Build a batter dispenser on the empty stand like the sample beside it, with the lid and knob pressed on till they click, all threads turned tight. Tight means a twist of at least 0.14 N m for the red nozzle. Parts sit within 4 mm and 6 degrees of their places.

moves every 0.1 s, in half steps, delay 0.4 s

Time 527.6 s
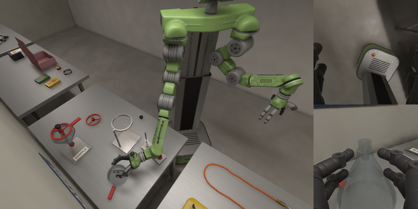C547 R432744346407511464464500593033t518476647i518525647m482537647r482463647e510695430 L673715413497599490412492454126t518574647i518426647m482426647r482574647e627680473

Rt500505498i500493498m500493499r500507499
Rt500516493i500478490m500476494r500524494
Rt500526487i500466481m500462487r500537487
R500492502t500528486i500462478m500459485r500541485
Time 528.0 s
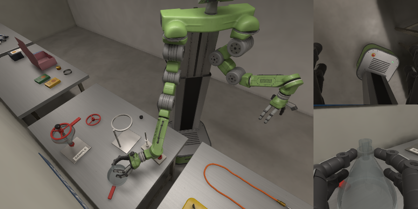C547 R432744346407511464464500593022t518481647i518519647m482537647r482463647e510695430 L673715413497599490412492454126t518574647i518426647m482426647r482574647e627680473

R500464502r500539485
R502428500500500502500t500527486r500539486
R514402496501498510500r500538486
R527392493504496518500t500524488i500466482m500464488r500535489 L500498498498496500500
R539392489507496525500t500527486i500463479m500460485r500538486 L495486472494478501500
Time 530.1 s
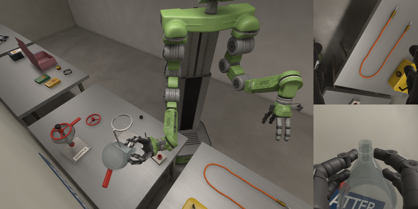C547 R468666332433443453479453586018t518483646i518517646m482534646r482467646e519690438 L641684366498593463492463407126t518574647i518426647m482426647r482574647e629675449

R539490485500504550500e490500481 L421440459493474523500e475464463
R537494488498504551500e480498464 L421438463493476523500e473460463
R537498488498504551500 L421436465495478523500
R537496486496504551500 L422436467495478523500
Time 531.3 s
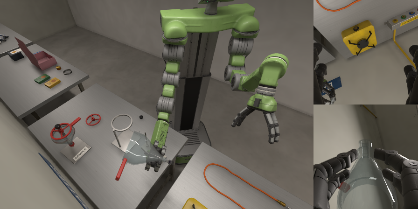C547 R496659321513411457539464585018t518483646i518517646m482534646r482467646e509690420 L590646340482583448556465425126t518574647i518426647m482426647r482574647e611654423

R539492487490506550500 L416440490501482528500
R541492489488506550500e476456467 L420452489501484526500
R541492489488506550500e481458472 L432468488501488522500
R543492489490506550500 L450492484500492514500
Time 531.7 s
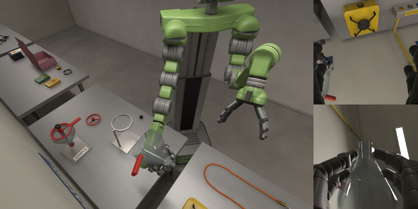C547 R504660318541418460552485584018t518483646i518517646m482534646r482467646e503686413 L571632336475580445572477434126t518574647i518426647m482426647r482574647e602645417

R543492487490506550500 L470508481501496508500
R545490487488504550500 L487512490
R545490489488504550500 L500504498498500502500
R545490489490504550500
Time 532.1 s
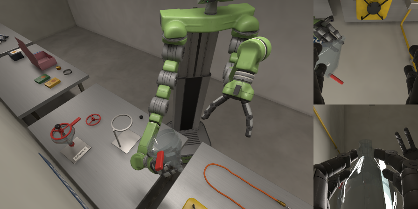C547 R513660314566434464557511582018t518483646i518517646m482534646r482467646e499679407 L555624333468576443581491442126t518574647i518426647m482426647r482574647e594638412

R545492489490504550500
R545490489490504550500
R545492489490504548500
R545492489489504546500 L502498504
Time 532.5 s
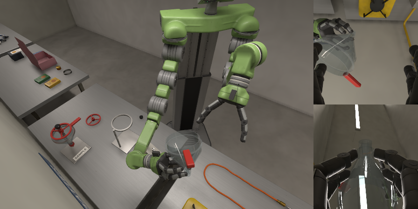C547 R522659311584458465551537578018t518483646i518517646m482534646r482467646e497674405 L552626330467575443582493443126t518574647i518426647m482426647r482574647e591638411

R541492489491502541500
R526494495495502527500
R510496501
hold
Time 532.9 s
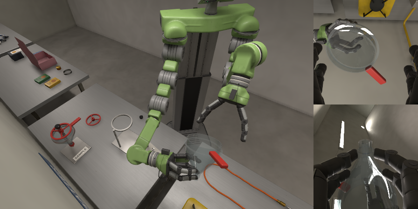C547 R531659307593486465536558573018t518483646i518517646m482534646r482467646e499671403 L552626330467575443582493443126t518574647i518426647m482426647r482574647e591639411

R502496504500500500500
Rt501527486i499463478m499460484r499538486
R502496504i499463478m499460484r499538486
Ri499463479m499460485r499538486
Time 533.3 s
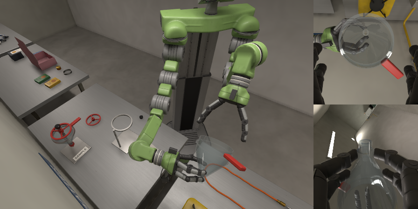C547 R536659306593500464527565571018t518483646i518517646m482534646r482467646e501669402 L552626330467575443582493443126t518574647i518426647m482426647r482574647e591639411

R505496505i499463479m499460485r499538486 L505498505
R505496507i499463479m499460485r499538486 L507496507
R505496505i499463479m499460485r499538486
Ri499463479m499460485r499538486
Ri499463479m499460485r499538486
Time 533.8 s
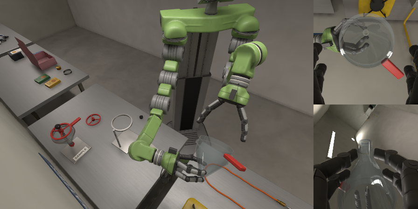C547 R536659306593500464527565571018t519483646i518517646m482534646r482467646e501669402 L552626330467575443582493443126t518574647i518426647m482426647r482574647e591639411

Ri499463479m499460485r499538486
R502496504i499463479m499460485r499538486
R503486506i499463479m499460485r499538486e500486498 L502488504e502488498
R503470506i499463479m499460485r499538486e500472496 L503472506e502472498
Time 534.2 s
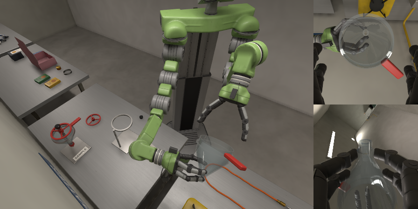C547 R536659306593500464527565571018t519483646i518517646m482534646r482467646e501669402 L552625331467575443582493443126t518574647i518426647m482426647r482574647e592639411

R502456504i499463479m499460485r499538486e500462496 L503458506e502460496
R502456504i499463479m499460485r499538486e499462494 L503458506e500460496
R502464504i499463479m499460485r499538486e500464496 L502464504e502466496
R502480504i499463479m499460485r499538486e502468498 Le502480498
R502494504i499463479m499460485r499538486e502482498
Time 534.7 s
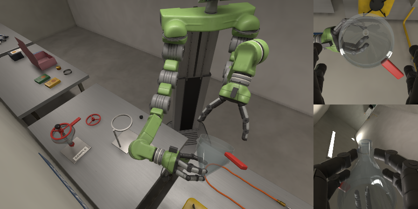C547 R536656306593500464527565571018t519483646i518517646m482534646r482467646e501667402 L552623331467575443582493443126t518574647i518426647m482426647r482574647e592636411

Ri499463479m499460485r499538486e502494498
Ri499463478m499460484r499538486
Ri499463478m499460484r499538486
Ri499463479m499460485r499538486
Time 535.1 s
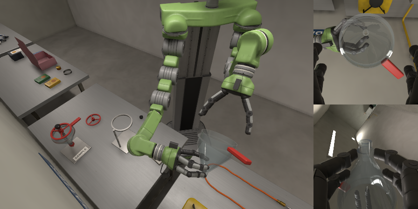C547 R536649306593500464527565571018t519483646i518517646m482534646r482467646e501661402 L552616331467575443582493443126t518574647i518426647m482426647r482574647e592629411

Ri499463479m499460485r499538486 L505496505 B498496496
Ri499463479m499460485r499538486 B493489489
Ri499463479m499460485r499538487 B487479479
Ri499463479m499460485r499538487 L489496509 B481471470
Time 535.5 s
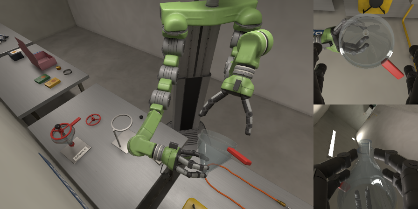C547 R536650306593500464527565571018t519483646i518517646m482534646r482467646e501660402 L552617331467575443582493443126t518574647i518426647m482426647r482574647e592630411

Ri499463479m499460485r499538486 B476463462
B471456456
B468451450
B465447446
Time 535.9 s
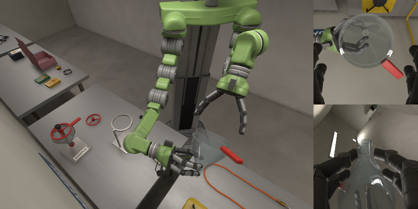C547 R528650309592501461529565570018t519483646i518517646m482534646r482467646e494660407 L546617333465575444580493441126t518574647i518426647m482426647r482574647e585629413

B463445443
B462444442
B462445441
B463447444
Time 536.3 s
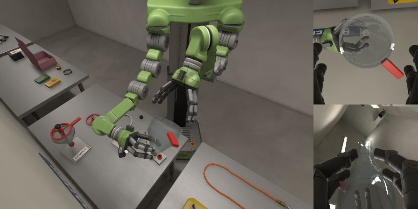C547 R485650326587500450538565566018t519483646i518517646m482534646r482467646e465661427 L505616348459575449572493431126t518574647i518426647m482426647r482574647e556629422

B465449447
B469453452
B473459457
B478466464
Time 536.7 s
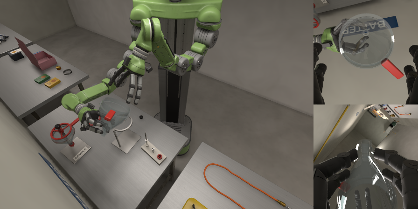C547 R434650356577500436548565559018t519483646i518517646m482534646r482467646e431661459 L457616374451575456560493420126t518574647i518426647m482426647r482574647e520629439

B483474473
B489482482
B495491491
hold
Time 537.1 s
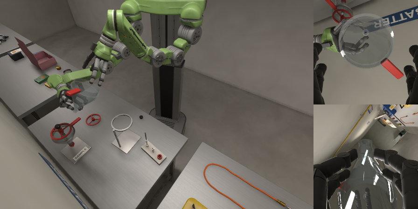C547 R395650389567500426556565551018t519483646i518517646m482534646r482467646e407660490 L420616404445575463548492412126t518574647i518426647m482426647r482574647e492629458

hold
hold
hold
hold
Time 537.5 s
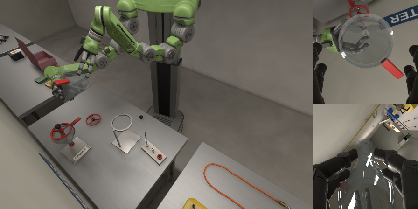C547 R380650404563500422559565548018t519483646i518517646m482534646r482467646e398660504 L407616418443575467543492410126t518574647i518426647m482426647r482574647e482630466

hold
hold
hold
hold
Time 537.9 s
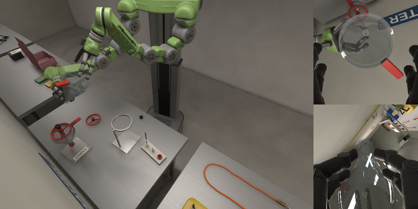C547 R381650402563501422559565548018t519483646i518517646m482534646r482467646e398660504 L408617415443575467543493410126t518574647i518426647m482426647r482574647e482629466

R506498499 L497514490500502500500
L482530486500504500500
L476538487
L476536487498502502500
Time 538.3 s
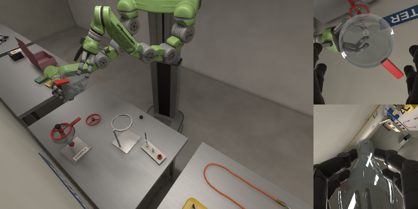C547 R380650404563500422559565548018t519483646i518517646m482534646r482467646e398660504 L407616417443575467542492410126t518574647i518426647m482426647r482574647e481629467

L480530488
L485524490
L491518493
L494514497
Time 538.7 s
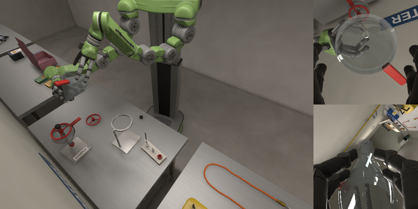C547 R381650403563500422559565548018t519483646i518517646m482534646r482467646e398660504 L404621414443575468541493409126t518574647i518426647m482426647r482574647e481632466

L498508498
hold
hold
Lt500497500i500503500m500503500r500497500
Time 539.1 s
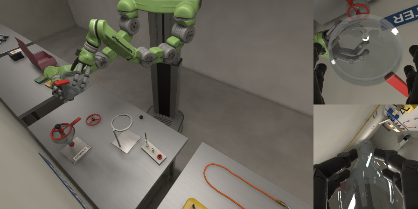C547 R380650403563500422559565548018t519483646i518517646m482534646r482467646e398660504 L399627411442575468540492409126t518574647i518426647m482426647r482574647e480634465

Lt500492500i500509500m500509500r500491500
Lt500488500i500512500m500512500r500488500
Lt500490500i500511500m500511500r500489500
Lt500492500i500511500m500511500r500489500
Lt500495502i500513502m500514502r500487502
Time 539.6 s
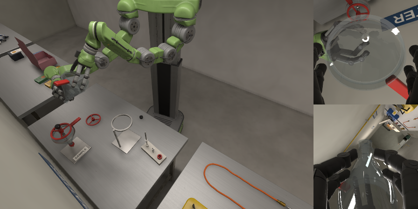C547 R380650403563500422559565548018t519483646i518517646m482534646r482467646e398660504 L398628411442575468541492409126t518573647i518427647m482427647r482573647e479635465

Lt500474503i500545499m500545499r500455499
Lt500452498i500571485m500571485r500428485
Lt500445494i500577478m500577478r500420477
hold
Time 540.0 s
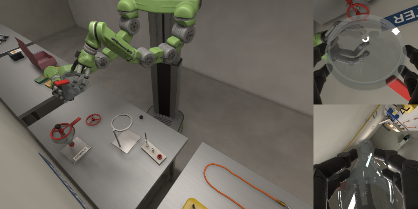C547 R381650403563500422559565548018t519483646i518517646m482534646r482467646e398660504 L398628411442575468541492409109t518563646i518438646m482437646r482563646e479635465

Lm500577478r500421477
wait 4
L502498504
hold
hold
hold
Rt500514495i499480492m499478495r499520496
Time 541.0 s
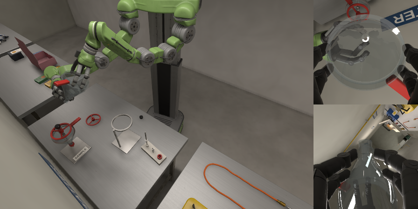C547 R380650403563501422559565548018t519483646i518517646m482534646r482467646e398660504 L398628411442575468541492409106t520561648i518440647m482440647r482561647e479635465

Rt501500500i500499500m500499500r500501500
Rt500499500i500501500m500501500r500499500
Rt500499500i500501500m500501500r500499500
Rt500499500i500501500m500501500r500499500
Rt500498500i500502500m500502500r500498500
Rt500486500i500514500m500508500r500491500
Rt500483500i500518500m500512500r500487500
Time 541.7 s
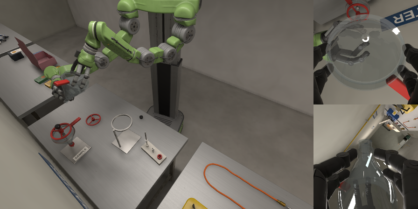C547 R380650403563500422559565548023t519481646i518519646m482537646r482464646e398660504 L398628411442575467541492409106t520561648i518440647m482440647r482561647e479635465

Rt500487500i500514500m500509500r500492500
Ri500506500m500502500r500499500
Rm500497500r500503500 Li501577478m501577478r501421477
Rm500495500r500505500
Rm500495500r500505500
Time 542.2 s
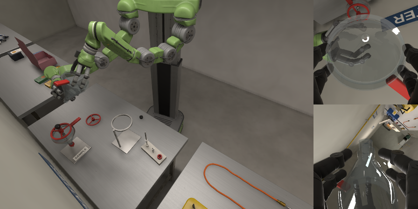C547 R380650403563500422559565548045t519469647i518530647m482544646r482457646e398660504 L398629411442575468541492409106t520561648i518440647m482440647r482561647e479635465

Rm500495500r500505500 Lt498447494i501577478m501577478r501421477
Rm500495500r500505500 Li501577478m501577478r501421477
Rm500495500r500504500 Li501577478m501577478r501421477
R501498508 Li501577478m501577478r501421477
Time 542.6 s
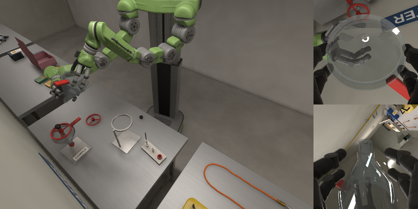C547 R380650403563500422559565548057t519464647i518536647m482544646r482457646e398660504 L398629411442575468541492409106t520561648i518440647m482440647r482561647e479635465

R481498530 Li501577478m501577478r501421477
R461502557 Li501577478m501577478r501421477
R457526576500502500500 Li501577478m501577478r501421477
R469556580500504500500t500497500i500503500m500502500r500498500 Li501577478m501577478r501421477
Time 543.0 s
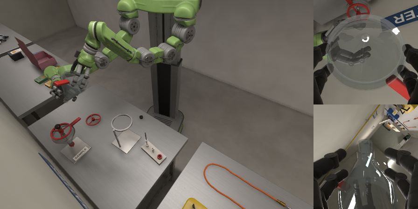C547 R380650403563500422559565548057t519464647i518536647m482538646r482462646e398660504 L398628411442575468541492409106t519561648i518440647m482440647r482561647e479635465

R488580572500506500500t500491500i500509500m500508500r500492500 Li501577478m501577478r501421477
R505592562500508500500t500486500i500514500m500513500r500487500 L510500501500498500500i502577478m502578478r502421477
R515600555500508500500t500484500i500517500m500517500r500483500 L532518496506480503500i502577478m502578478r502421477
R516602552500508502500t500483500i500518500m500518500r500482500 L555542491515460506500t499448494i502577478m502578478r502421477
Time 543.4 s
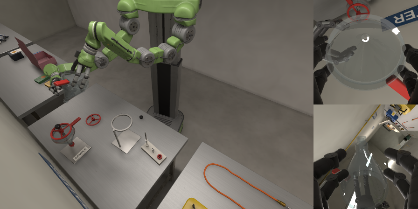C547 R373654415562500421560565547057t519463647i518536647m482537646r482463646e396663509 L398629411442575468541492409106t519561648i518440647m482440647r482561647e479635465

R516602550500508500500t500483500i500518500m500518500r500482500 L571560489521444508500i502577478m502578478r502421477
R514600549500508500500t500486501i500518500m500518500r500482500 L577566487523436507500i502577478m502578478r502421477
R511588545500508500500t500488500i500513500m500513500r500487500 L581570484525432507500i502577478m502578478r502421477
R510572537500506500500 L580572480525432507500i502577478m502578478r502421477
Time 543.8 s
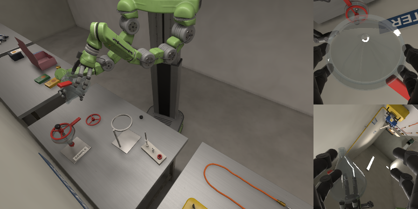C547 R373673428557500418562565544089t519447647i518552647m482552647r482448647e401676520 L402631411444575465549496413106t519561648i518440647m482440647r482561647e480637466

R509540521i500502500m500502500 L580570476525432507500i502577478m502578478r502421477
R505514507 L581570474525432507500i502578478m502578478r502421477
L581570472525430507500i502578477m502578477r502421477
L581570470525430507500i502578477m502578477r502421477
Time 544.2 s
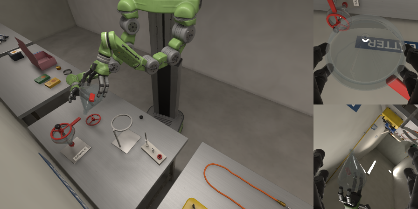C547 R375693437552500414565565540126t519428647i518573647m482573647r482427647e409687528 L417645407458579456582512443106t519561648i518440647m482440647r482561647e485650468

L581568468525432507500i502578478m502578478r502421477
L581566466523434507500i502577478m502578478r502421477
L581564466523436507500i502578477m502578477r502421476
L580566464523436507500i502578477m502578477r502421476
